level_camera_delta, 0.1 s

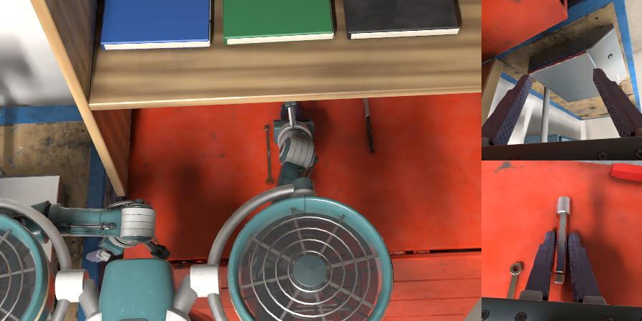R 45 1390 875, -2 59 81, 100 0 3, 17. L -332 1338 559, -46 85 26, -41 5 -91, 80. Camera 1409, -4 88 47, 100 5 0

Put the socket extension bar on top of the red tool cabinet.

R502481498500500500483 L500500500
